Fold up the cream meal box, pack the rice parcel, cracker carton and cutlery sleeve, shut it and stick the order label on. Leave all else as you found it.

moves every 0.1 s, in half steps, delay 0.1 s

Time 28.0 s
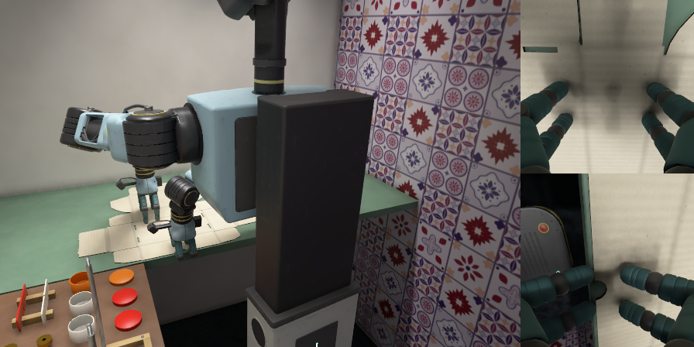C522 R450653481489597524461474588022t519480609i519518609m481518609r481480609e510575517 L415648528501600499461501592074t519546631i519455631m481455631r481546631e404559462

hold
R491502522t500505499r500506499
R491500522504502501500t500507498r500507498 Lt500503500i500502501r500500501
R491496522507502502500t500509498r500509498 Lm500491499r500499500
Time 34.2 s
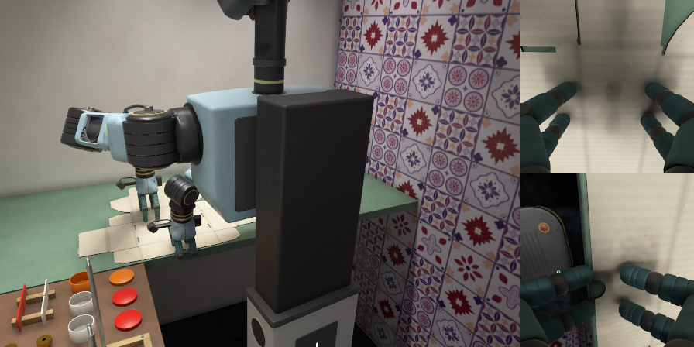C522 R450653481490597523462474589022t519481609i519518609m481518609r481480610e510576517 L415648529501600499461501592065t519544631i519463630m481453631r481544631e404559462

R491504522t500502500r500502499
R489504525r500503499
Rt500505499r500505499
Rr500507498
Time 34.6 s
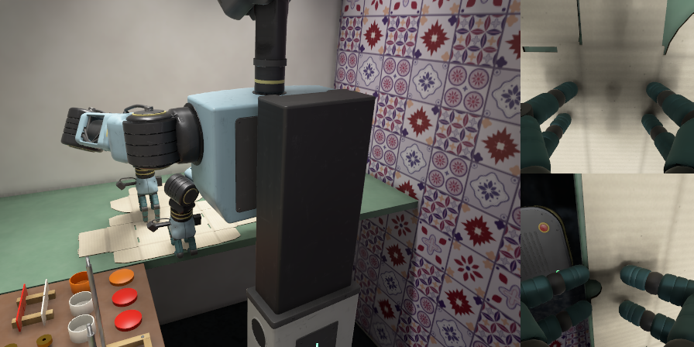C522 R450652481489597523461475589025t519477610i519518609m481518609r481477610e510576517 L415648529501600499461501592065t519545631i519464630m481454631r481545631e404559463

Rt500508498
Rt500509497r500509497
Rr500510497
R492508520t500510496r500511496
R496508512t500511496r500511496
R499506504r500511496
R502504499t500511495r500511495
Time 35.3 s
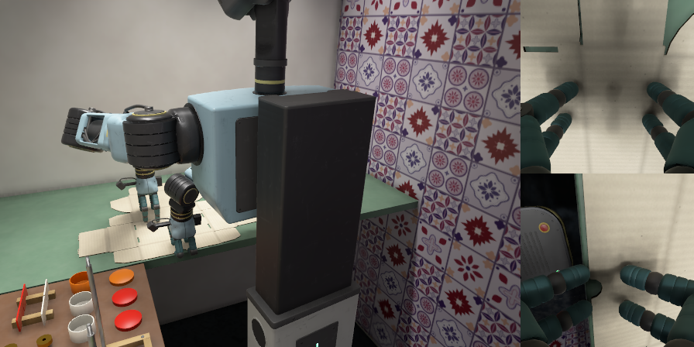C522 R450652481489597523461475589022t519480610i519518609m481518609r481480610e510576517 L415648529501600499461501592065t519546631i519465630m481454631r481546631e404559463

R503500497e495494497
R501496497
R499492503
Rt500496502r500496502
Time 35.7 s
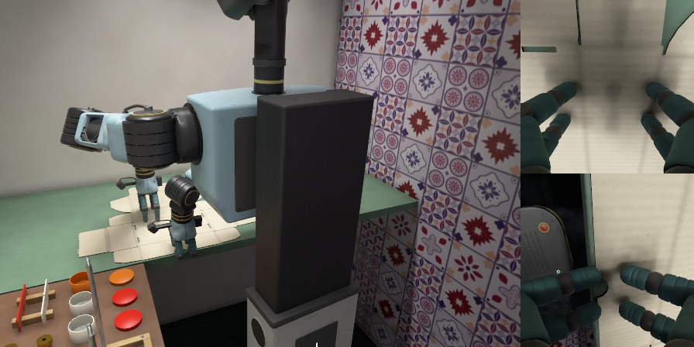C522 R451652480489597524462474589013t519489606i519518609m481518609r481489606e509575516 L415648529500600499461501592065t519544631i519463630m481452631r481544631e404559462

R499498504t500493503r500493503
R498500507t500493503
R497502510
R496506508
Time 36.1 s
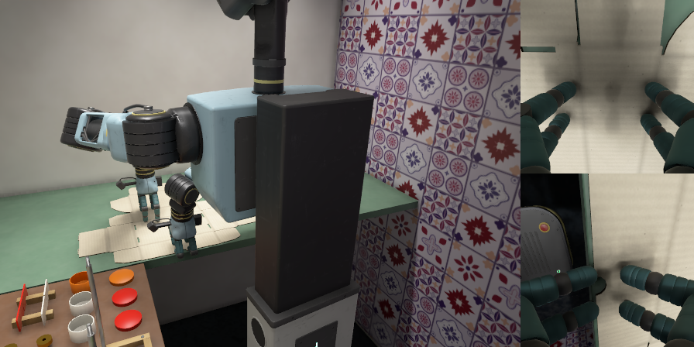C522 R451652480489597524462474589019t519483609i519518609m481518609r481483608e510575517 L415648529500600499461501592065t519544631i519463630m481452631r481544631e404559462

R497508505
R497510503
R496508506
R494508515r500499501
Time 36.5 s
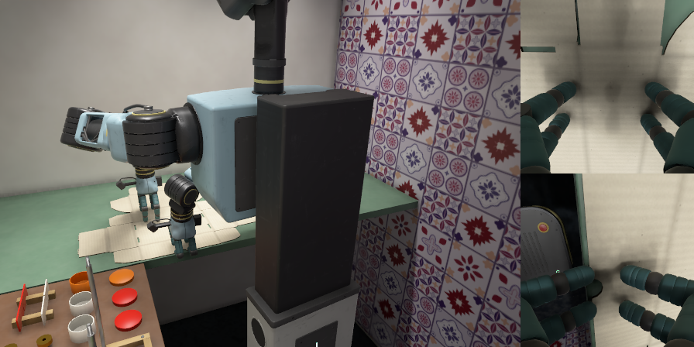C522 R450653481490597524462474589020t519482609i519518609m481518609r481483608e510575517 L415648529500600499461501592065t519544631i519463630m481452631r481544631e404559462

R491506522
R491506522
R490506520
R491504518503502501500i500497499m500497499r500503500
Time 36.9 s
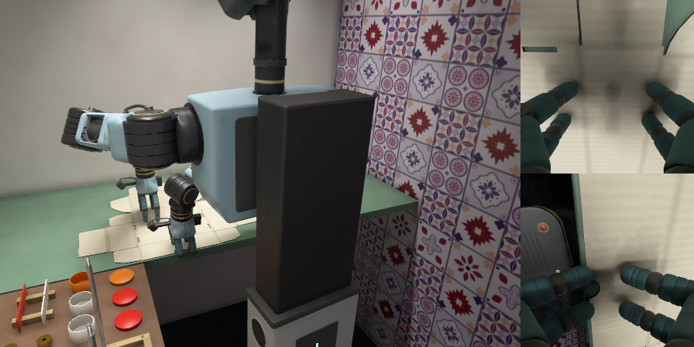C522 R450652482489597523461475589022t519480609i519518609m481518609r481480609e510575517 L415648529501600499461501592065t519545631i519464630m481454631r481545631e404559462

R493500517504502501500t500505497i500494496m500494496r500507497
R493496517507500502500t500508495i500490494m500490494r500512494
R493490517508500504500t500510494i500491494m500491494r500513492
R491480518510502505500t500509495i500495497m500495497r500512493
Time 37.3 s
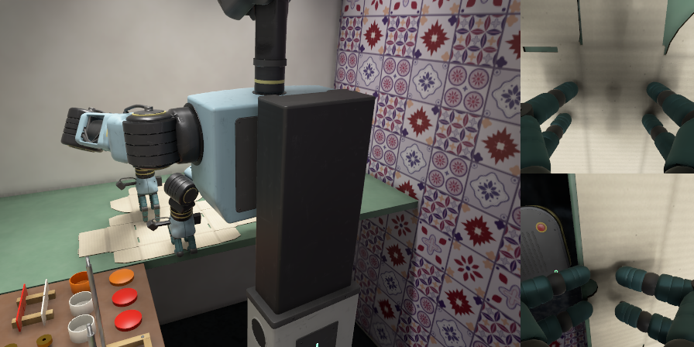C522 R450651482489596525461472588015t519480609i519511605m481511605r481480609e510575517 L415648529501600499460501592065t519546631i519465630m481454631r481546631e404559463

R490474520513502506500t500506498i500500501m500500501r500509496
R487470523515502508500t500503500i500504504m500504504r500504499
R486466526517502507500t500502500i500506504m500506504r500503500
R485464530520502508500r500503499
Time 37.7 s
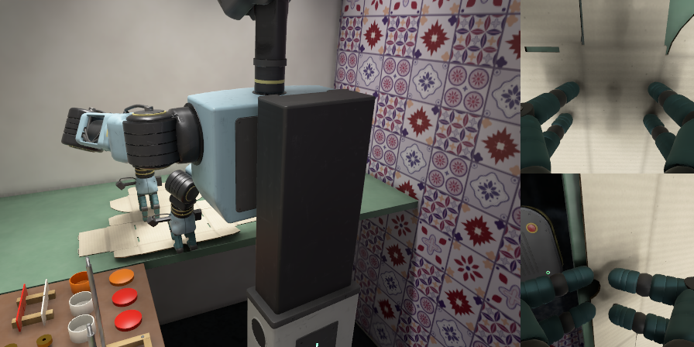C522 R449645484485593534463463585015t519480609i519511606m481511606r481480609e509572517 L415648529501600499460502592065t519547631i519466630m481455631r481547631e404559463

R485464530520502508500t500503499i500504502m500504502r500503499e490472501
R486478528t500503499i500502501m500502501e492478501
R490492520t500504499i500500499m500500499r500505498
Rt500504499i500499499m500499499
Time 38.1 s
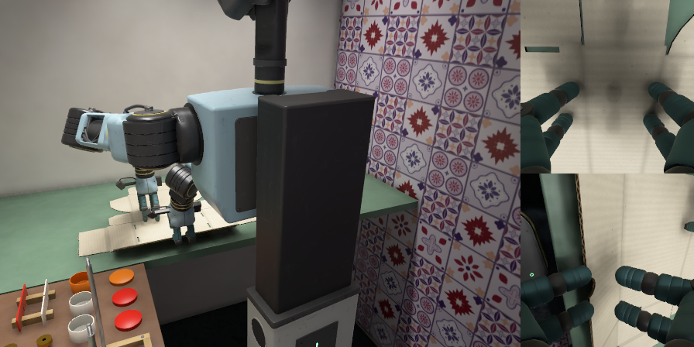C522 R448640486482589541464455582018t519480608i519514608m481515608r481480608e507568518 L415648529501600499460502592065t519547631i519466630m481455631r481547631e404559463

Ri500498499m500498499r500505498
Rt500504499i500498499m500498499r500505498
Rr500505499
Rr500503500
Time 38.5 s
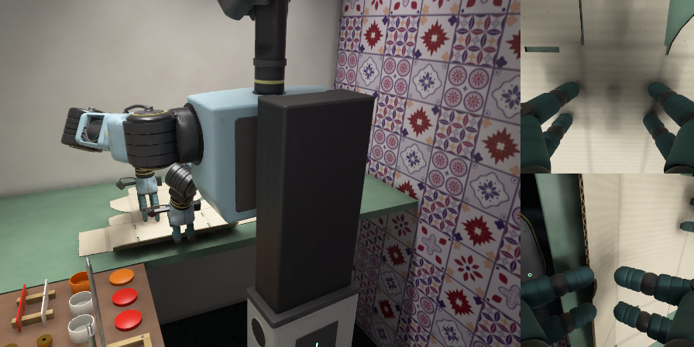C522 R448640486482589541464455582014t519483607i519513606m481513606r481484606e507568518 L415648529501600499460502592065t519547631i519466630m481455631r481547631e404559463

R492502513503502501500t500499502i500505503m500505503r500497503
R489490523507502502500t500499503
R486482528510502503500
R487486525
